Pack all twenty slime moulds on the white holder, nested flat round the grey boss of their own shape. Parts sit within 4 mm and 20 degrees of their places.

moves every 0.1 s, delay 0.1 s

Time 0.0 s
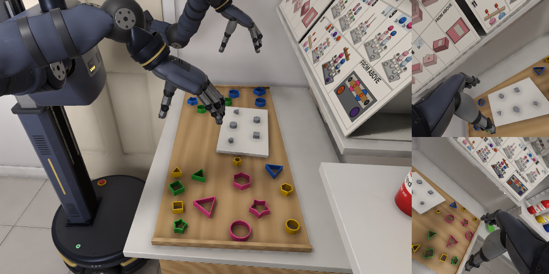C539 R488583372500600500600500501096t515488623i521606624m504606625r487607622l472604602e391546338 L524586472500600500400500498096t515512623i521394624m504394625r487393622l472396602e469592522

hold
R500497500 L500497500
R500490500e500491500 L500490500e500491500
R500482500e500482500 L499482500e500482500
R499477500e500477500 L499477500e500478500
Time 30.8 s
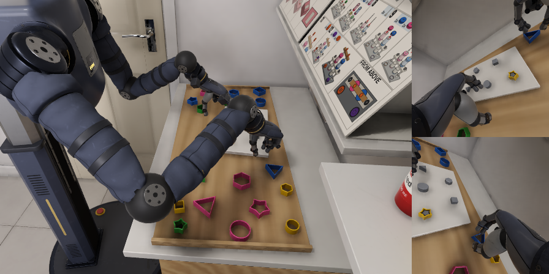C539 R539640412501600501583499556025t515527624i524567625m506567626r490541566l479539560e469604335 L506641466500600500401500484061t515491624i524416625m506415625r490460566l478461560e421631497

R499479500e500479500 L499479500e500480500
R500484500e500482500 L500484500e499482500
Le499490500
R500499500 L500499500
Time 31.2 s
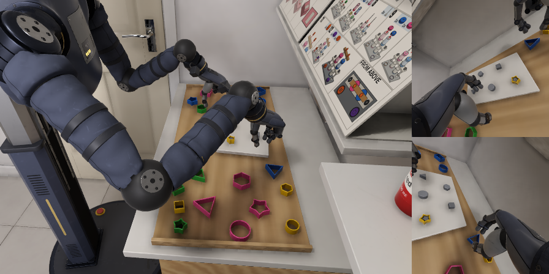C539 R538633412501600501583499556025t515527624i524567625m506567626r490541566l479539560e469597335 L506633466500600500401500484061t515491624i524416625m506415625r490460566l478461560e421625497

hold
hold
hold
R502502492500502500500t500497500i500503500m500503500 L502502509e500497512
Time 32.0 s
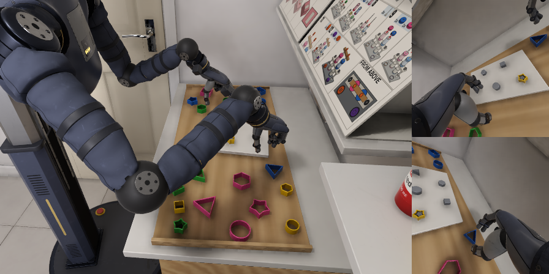C539 R540634405501600501586499552044t515518625i524577625m506577626r490541566l479539560e467596331 L508635473500600500401500484061t515491624i524416625m506415625r490460566l478461560e420623503

R510510461500511500500 L511513541
R511512457500513500500 L512514545
R512513455500515500500 L513514546500501500500
R512513455499515501500 L512512543
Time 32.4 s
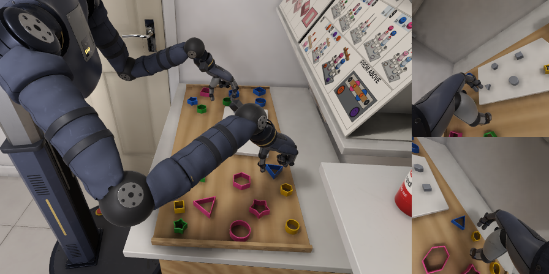C539 R545640385501600501594499534054t515512624i524581625m506582626r490541566l479539560e461596323 L513642493499600500401499485061t515491624i524416625m506415625r490460566l478461560e417620514

R511512455499514501500 L511509539500501499500
R510509458500512500500 L509508534
R510507463500511500500 L507507528
R508507469499509500500 L505509519
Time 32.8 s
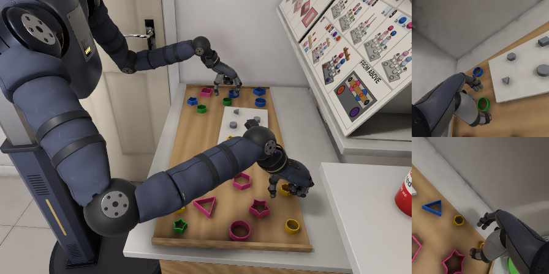C539 R550644366500600501599500514054t515512624i524581625m506582626r490541566l479539560e458595319 L518646510500600500401500487061t515491624i524416625m506415625r490460566l478461560e417616521

R507507474499506500500 L503511511
R505509482500504500500 L501507505
R502510490500503500500 L500502501
R500507496
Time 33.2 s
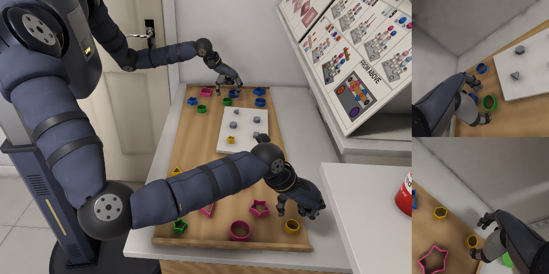C539 R553648357500600500600500506054t515512624i524581625m506582626r490541566l479539560e457595318 L519649514500600500401500487061t515491624i524416625m506415625r490460566l478461560e417616521

hold
hold
R500500501
hold
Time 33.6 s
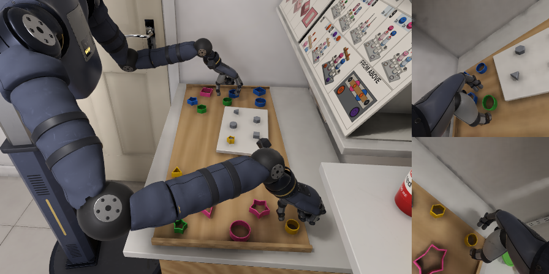C539 R553649356500600500600500505054t515512624i524581625m506582626r490541566l479539560e456595319 L519649514500600500401500487061t515491624i524416625m506415625r490460566l478461560e417616521

hold
hold
R501500501
hold
hold
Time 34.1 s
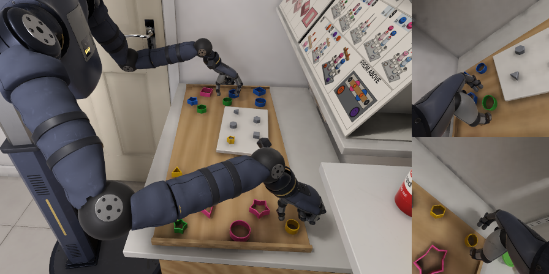C539 R553650356500600500600500505054t515512624i524581625m506582626r490541566l479539560e457595319 L519649514500600500401500487061t515491624i524416625m506415625r490460566l478461560e417616521

hold
R499508500t500507500i500495500m500494500
R499518499
R500521500i500495500m500494500
R500517500t500504500i500495500m500494500e500503503
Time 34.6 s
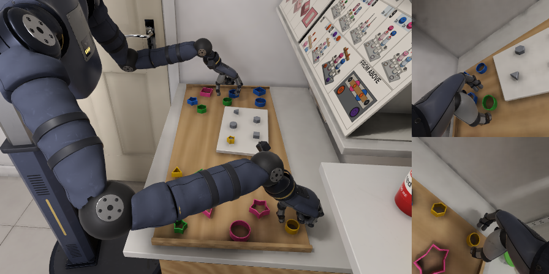C539 R553653356500600500600500505045t515517625i524577625m506577626r490541566l479539560e456597320 L519649514500600500401500487061t515491624i524416625m506415625r490460566l478461560e417616521

R500510500t500504500i500495500m500494500
Rt500504500i500495500m500494500
Rt500504500i500495500m500494500
Rt500505500i500495500m500494500
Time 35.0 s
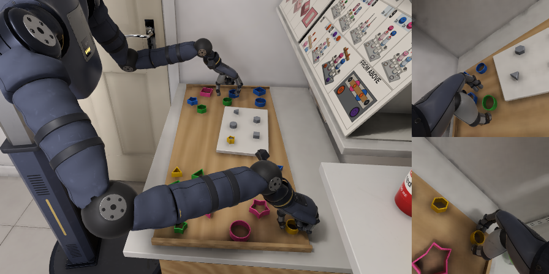C539 R553658356500600500600500505034t515522625i524571625m506570626r490541566l479539560e457598321 L519649514500600500401500487061t515491624i524416625m506415625r490460566l478461560e417616521

Rt500500499i500495500m500499499
Ri500495500
Rt500503500i500499500m500497499
R500498500t501509499i499499499m500495499r500500499l500500499
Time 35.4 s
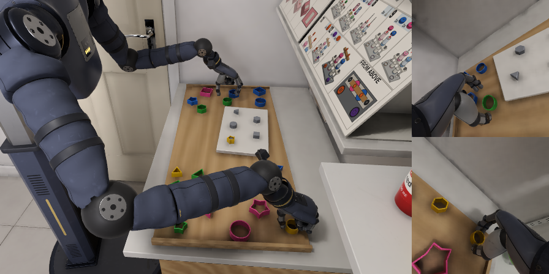C539 R553658356500600500600500505030t515521624i524566626m506568625r490541566l479539560e457598321 L519649514500600500401500487061t515491624i524416625m506415625r490460566l478461560e417616521

R500490500t501512498i499498499m500494499r500500497l501500497
R500480501i499497499
R498474506m500494498r500500497l501500497
R496473512500499500500i500496499r500500497l501500498
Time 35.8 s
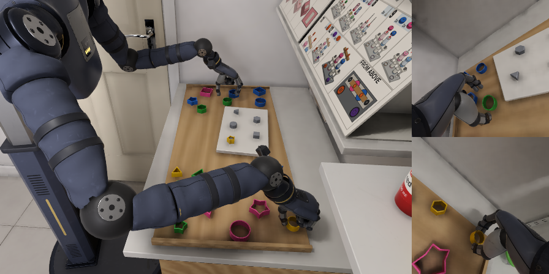C539 R553654356500600500600500504028t515524624i524567625m506567626r490541563l479539557e457596320 L519649514500600500401500487061t515491624i524416625m506415625r490460566l478461560e417616521

R493480526500496500500l500500498
R489489540500493500500t500510498m500493498r500500497l500500498
R486496548500491500500i499496499l500500498
R486499550500490500500r499500497l500501498
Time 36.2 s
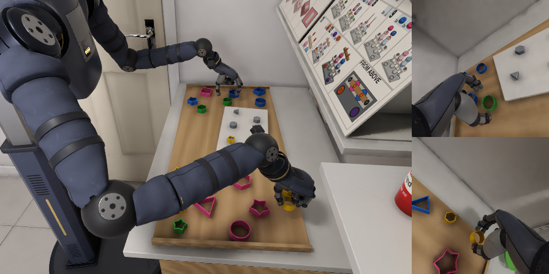C539 R550645367500600500599500510028t515524624i524567625m506567626r491540560l479539555e458596320 L519649514500600500401500487061t515491624i524416625m506415625r490460566l478461560e417616521

R486500550500490500500m500493497l500501498
R486500550500489500500t500511498r500501498l500501498e509506518
R485500551500488500500e510505519
R486500551501487500500r500501499l500501499
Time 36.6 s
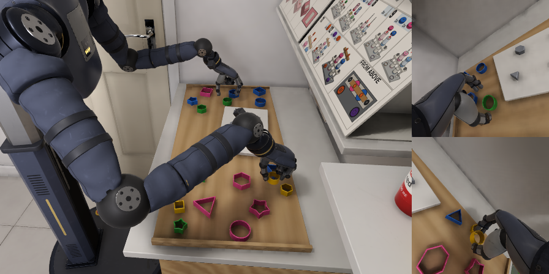C539 R544645389500600500597500526028t515524624i524567625m506567625r490541557l478540552e461600328 L519649514500600500401500487061t515491624i524416625m506415625r490460566l478461560e417616521

R486500550501487500500t500512498i499495499r499501499
R486500550500488500500
R485499550500488500500r500502499
R486499550500487500500t500513497m499492498
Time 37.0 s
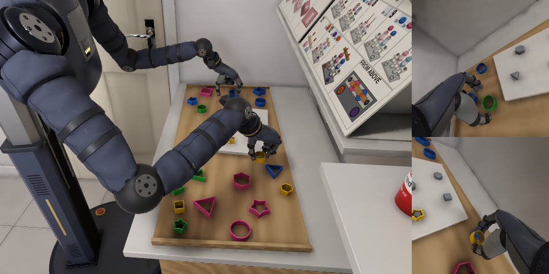C539 R537645415500600500589500546028t515523625i524566625m507567625r490542556l478541551e466603341 L519649514500600500401500487061t515491624i524416625m506415625r490460566l478461560e417616521

R486500550500487501500
R486500550501488500500
R485500550501489500500e510500531
R485500549500489500500
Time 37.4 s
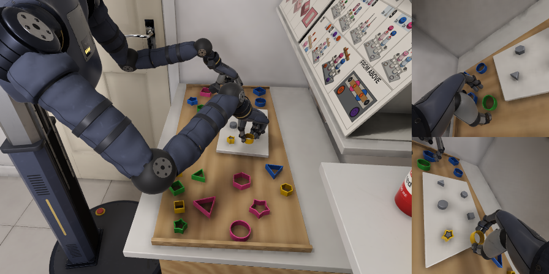C539 R530645437500600500578500562028t515524625i523566625m506567626r490543556l478541551e471604355 L519649514500600500401500487061t515491624i524416625m506415625r490460566l478461560e417616521

R487499546500491500500 L500500500
R488500542500492500500
R490502536501494500500
R491504529501495500500
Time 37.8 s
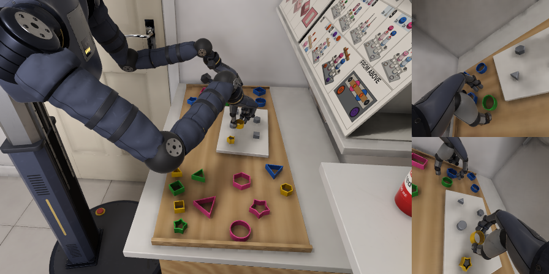C539 R525645455500600500570500572027t515524625i523566625m506567626r490543556l478541551e473604366 L519650514500600500401500487061t515491624i524416625m506415625r490460566l478461560e417616521

R494507520500496499500
R497509512
R499507505500499500500
R499502501
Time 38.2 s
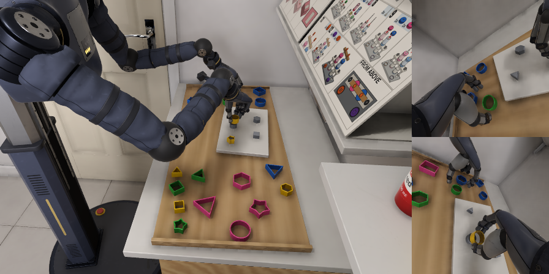C539 R523648465500600500565500576027t515524625i523566625m506567626r490543556l478541551e472604374 L519650514500600500401500487061t515491624i524416625m506415625r490460566l478461560e417616521

hold
hold
R500500500
hold
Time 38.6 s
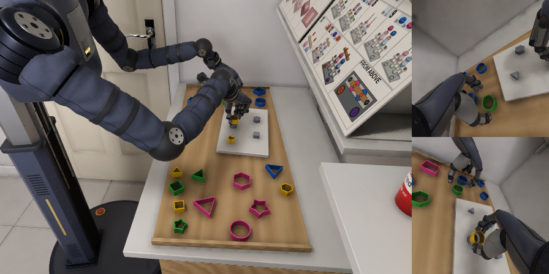C539 R522649465500600500565500576027t515524625i523566625m506567626r490543556l478541551e472604374 L519650514500600500401500487061t515491624i524416625m506415625r490460566l478461560e417616521

R499501501500500497500
R498503501498500493500
R497504501498500493500
R498505501499500496500
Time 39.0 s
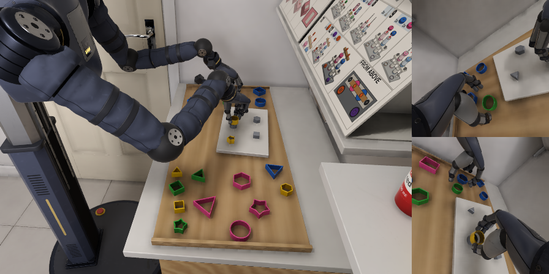C539 R522650466507600498565497576027t515524625i523566625m506567626r490543556l478541551e471605374 L519650514500600500401500487061t515491624i524416625m506415625r490460566l478461560e417616521

R500506500t499512497m500491496
R500507499
R500507499
R501507500
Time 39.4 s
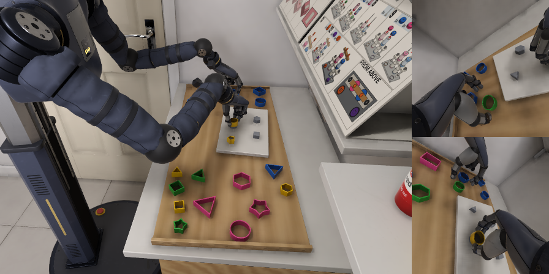C539 R522653466508600497565496576028t514523624i523566625m506566625r490543556l478541551e470606374 L519650514500600500401500487061t515491624i524416625m506415625r490460566l478461560e417616521

R500506500
R500504500
R500503500
hold
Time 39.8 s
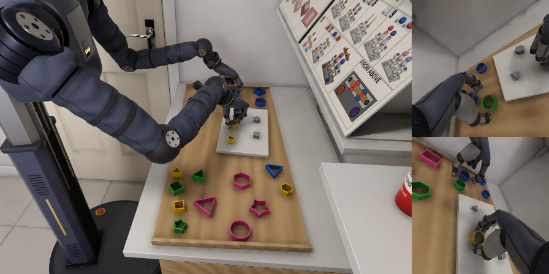C539 R522654466509600498565496576028t514523624i523566625m506566625r490543556l478541551e470607375 L519649514500600500401500487061t515491624i524416625m506415625r490460566l478461560e417616521

hold
R500501499t501510498i500498499m500494498 L500509500t500496500i500504500m500504500
R500500499t500503500i500499500m500498500 L500519501t500495500i500505500m500505500
Rt500499500i500501500m500501500 L500521500t500495500i500505500m500505500
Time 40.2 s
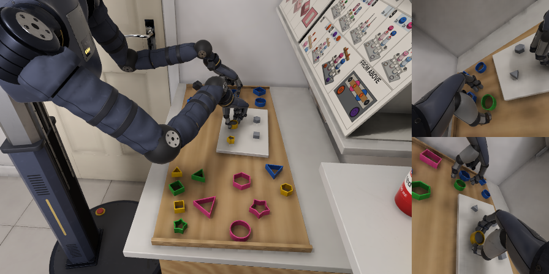C539 R522654466509600498565496576028t514523624i524566625m506567626r490543556l478541551e470607375 L519654514500600500401500487055t515488624i524419625m506418625r490460566l478461560e416617520

R500499500t500498500i500502500m500502500 L501517500t500496500i500505500m500505500
R500491500t500497500i500503500m500503500 L500509500t500496500i500505500m500505500
R501481498t500496500i500504500m500504500 Lt500496500i500505500m500505500
R504478490500502500500t500497500i500506500m500505500r500498504l500499501 L500500500t500496500i500505500m500505500
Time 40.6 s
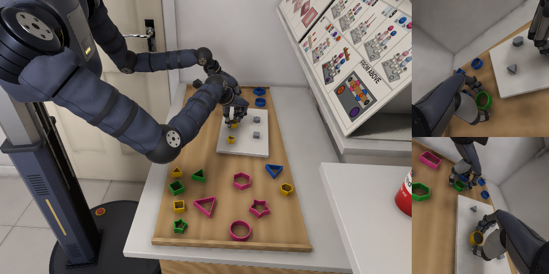C539 R522652466508600498565496576034t514520625i524569625m506569626r490543556l478541551e470606375 L519658514500600500401500487046t515484624i524424625m506424625r490460566l478461560e416618519

R509480480500505500500t501500500l501498505e507494484 Lt500496500i500505500m500505500
R515488467501509501500r500498507l500499504e504496476 Lt500496500i500505500m500505500
R519496457501512502500r500500504l500499503 L500498499t500496500i500505500m500505500
R521500452501515502500r500500504l500500502 L500491499t500501500i500500499m500505500
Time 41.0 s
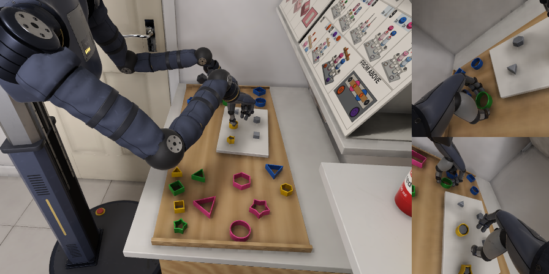C539 R527645454508600498573496569039t515519625i524574625m506574626r490541562l478540555e472604367 L520658514500600500401500487037t515481625i524429626m506429626r490460566l478461560e416617519

R522500451501517501500 L500482499t500496499i500502499m500501499
R522500450501519501500r500500502l501500502 L500475497500501500500t501491498i499503499m500502498r500500498l500500498
R522500450501519501500r500500502 L500473492500502500500t501487498i499505500m500503499r500500497l501500497
R523500450501519501500m501500499l500500502 L501479479500507500500t500491499m500503499r500500497
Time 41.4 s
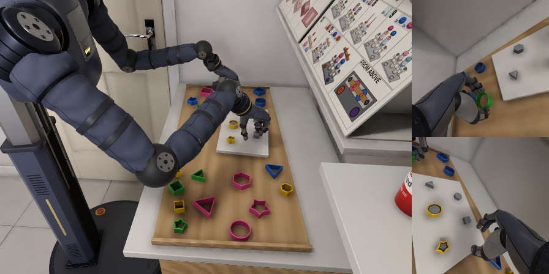C539 R537645432505600498588497547039t515519625i524574625m506574626r490541565l479539557e470605355 L520650513500600500401500488036t515480624i524429625m506430625r490460565l478461559e417617521

R522501450501520502500r500499501e497496481 L502488465500512501500m500504499r500500497l501499497
R522501450501520502500e499495482 L503494456500516500500r500500497
R523500451501518501500 L504498452500520500500r500500497l500500498
R521500454501516501500 L503500452500521500500r500500497l500500498
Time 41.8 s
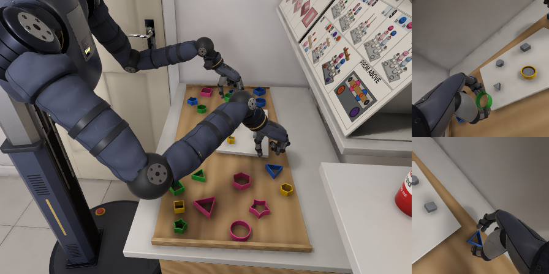C539 R548645407502600499599499515039t515519625i524574625m507574625r490540566l478540559e468604345 L521645494500600501401500512035t515480624i524430626m506430625r490460561l479460555e422616518

R519500458500514501500 L503500454499520500500t501490499l500500498
R516503464500511501500 L502500457499518500500t501490498i500506498r500499497l500499498
R513505470500508500500 L502500462500516500500t501489498m500505498l500499498
R509509480500506500500 L502501467500513500500
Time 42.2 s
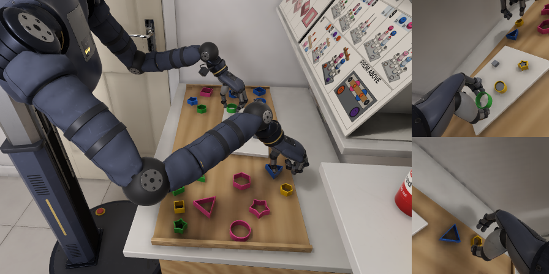C539 R554646392500600500600500499039t515519625i524574625m507574625r490540566l478540559e467603341 L522645477500600500407500537035t515480624i524430625m506430625r490460558l479460553e427616515

R505511488500504500500 L501503473499509500500i499506499r499499499l500499499
R502508495500502500500 L501505481499506500500l500499499
L501507488500505500500
L500505493m500504499r500498499
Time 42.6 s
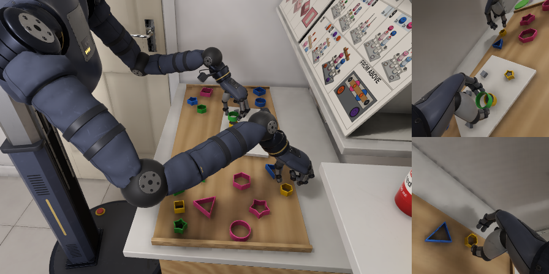C539 R556650387500600500600500494039t515519625i524574625m507574625r490540566l478540559e467603341 L522647466500600500413500550035t515480624i524430625m506431625r490459557l478458551e432616511

hold
hold
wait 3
L500500501
hold
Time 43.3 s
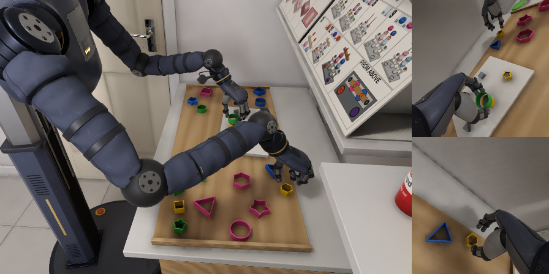C539 R556650388500600500600500494039t515519625i524574625m507574625r490540566l478540559e467603341 L522648465500600500414500550035t515480624i524430625m506430625r490457556l478458551e431616510

hold
hold
L500502500500500498500
L500503499501500497500
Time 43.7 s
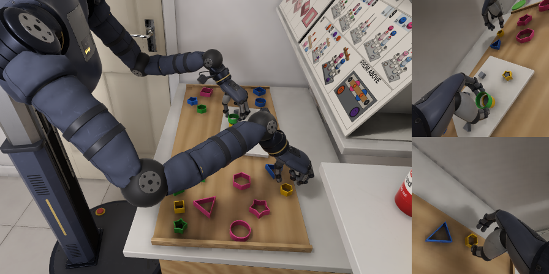C539 R556650388500600500600500494039t515519625i524574625m507574625r490540566l478540559e467603341 L522648466501600500414501550035t515480624i524430625m506430625r490457556l478458551e431616511

L500504499501500498500
L500505499
L500507500
L500508500
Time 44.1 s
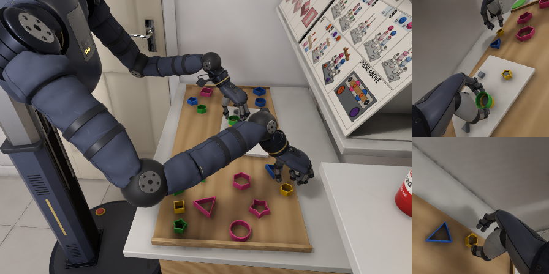C539 R556650388500600500600500494039t515519625i524574625m507574625r490540566l478540559e467603341 L522650465503600501414502550035t515480624i524430625m506430625r490457556l478458551e430617510

L500509500
L500508500
L500506500
L500504500t502489498i499507498
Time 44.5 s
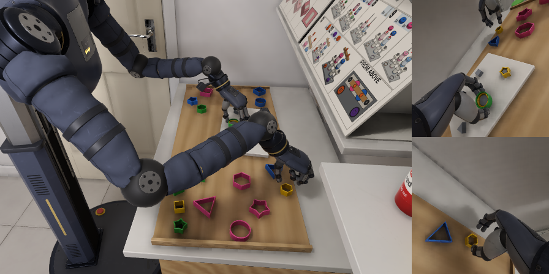C539 R556650388500600500600500494039t515519625i524574625m507574625r490540566l478540559e467603341 L523654465503600501414502550035t515480624i524430625m506430625r490457556l478458551e429618510

hold
hold
R500506500t500498500i500502500m500502500
R500513500
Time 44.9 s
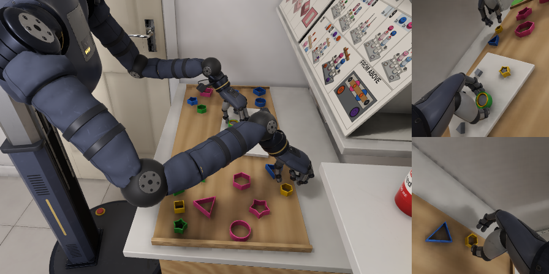C539 R556651388500600500600500494040t515519625i524574625m507574625r490540566l478540559e466603341 L523654465503600501414502550035t515480624i524430625m506430625r490457556l478458551e429618510

R499516500
R500514500
R500511500
R500508500
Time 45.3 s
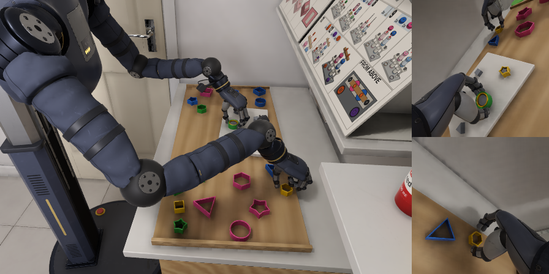C539 R556657388500600500600500494043t515518625i524576625m507576625r490540566l478540559e465605342 L523654465503600501414502550035t515480624i524430625m506430625r490457556l478458551e429618510

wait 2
R500500500
hold
Rt500505500i500496500m500497500 Lt501491498i499505499m500503499
Rt500506500m500496500 Lt500497500i500502500m500501500
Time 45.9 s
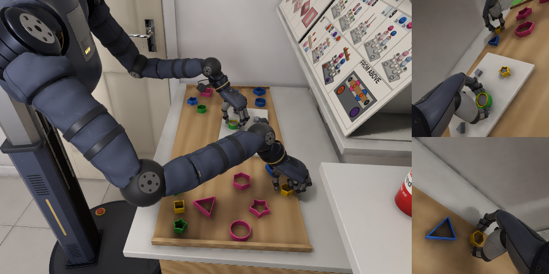C539 R556658387500600500600500494043t515518625i524576625m507576625r490540566l478540559e465605343 L523654465503600501414502550035t515480624i524430625m506430625r490457556l478458551e429618510

R500501500t500506500i500496500m500496500 Lt500501500i500499500m500499500
Rt500505500i500496500m500496500 Lt500502500i500498500m500498500
Rt500504500i500496500m500496500 L500498500t500503500i500497500m500496500
Rt500504500i500496500m500496500 L500490500t500504500i500496500m500496500
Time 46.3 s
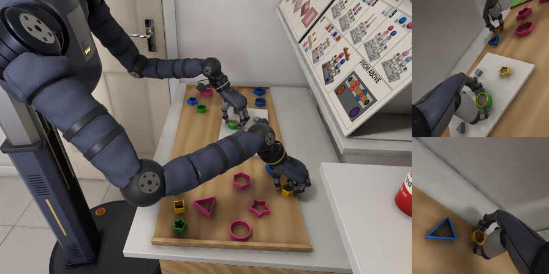C539 R556658387500600500600500494031t515524625i524570625m507570625r490540566l478540559e465605343 L523654465503600501414502550039t515482624i524428625m506429625r490457556l478458551e429618510

R499498500t500502499i499500500m499500500 L501482502t500511500i500488500m500487500r500502504l501502502
R499490500t501507498i500499499m500499499r500500499 L505479509500498500500t500511500i500486500m500486500r500501503l501503503
R500482501t501511497i500496499m500497499r500500497l501500498e504493494 L512481517500495500500m500489500r500502507l500501504
R500475504t501511498i500494499m500495499 L520489528500492500500r500500504l500501503
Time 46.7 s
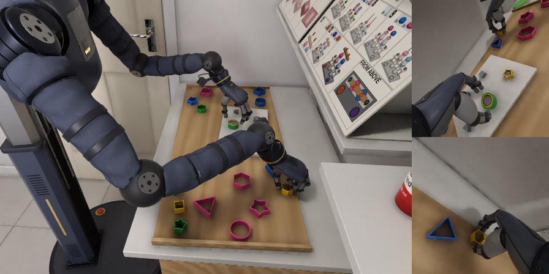C539 R556655387500600500600500494029t515526624i524570625m506570625r490540565l478540559e466604341 L524647468503600501412502548063t515492624i524415625m506415625r490458559l479461553e432616512

R499472511500498500500r500500497l501501497 L526496537500488501500m500498500r500500504
R497480526500494500500i499494499m500494498r500500497 L528499541499485501500r500500502l500500502
R495489540500490500500r500500497l500500498 L529500543499484500500r500500502l500500502
R494495548500487500500r500500497l500500498 L530500544500483500500r500500502
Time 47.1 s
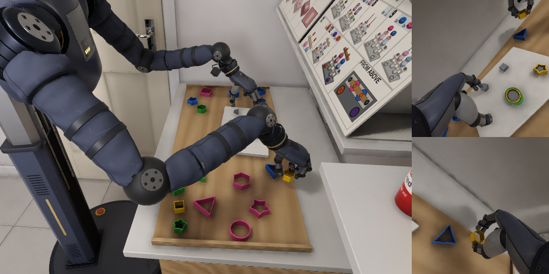C539 R556646393500600500600500498028t515526624i524570625m506570625r490540562l479540556e468602342 L534645482502600501406501533068t515495624i524412625m506412625r490459564l478461556e436613513

R494498550500485500500 L530500543500483501500l501500502
R494500551500483500500r500501497l500501498 L528500540500485501500r500501501
R494500551500482500500 L525500536500486500500l501500502
R494500551500482500500 L521502530500489499500l500500501
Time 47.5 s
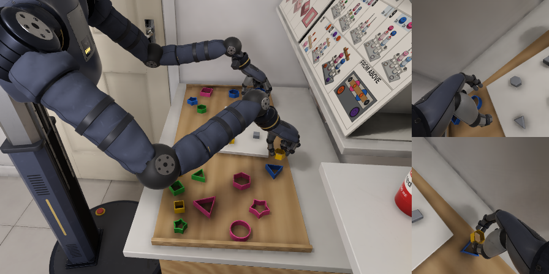C539 R553645415500600500598500521028t515526624i524569625m507569625r491540559l479541554e472602353 L547645501500600500400500509068t515495624i524412625m506412625r490459566l479461559e445607513

R494500551500481500500r499501498l500501498e511492526 L517505525500492499500
R494499550500481500500e511490527 L511509518501494500500
R494499550501482500500e509491531 L507512510501496500500
R494500550501483500500r500502499e507490534 L503508503
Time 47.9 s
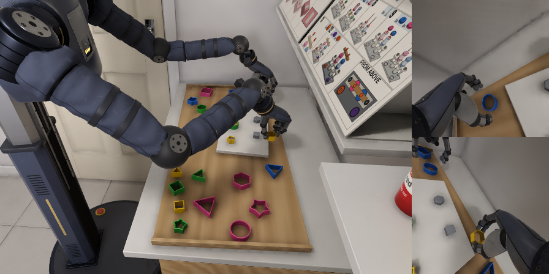C539 R550645441500600499586500551028t515526624i524569625m507569625r490542556l478542551e478598369 L555648513500600500400500495068t515495624i524412625m506412625r490460566l479461559e452602511

R494500549500483500500
R494499546500485499500
R494500542501488499500e505486533
R495502536501490500500e506481528 L500500500
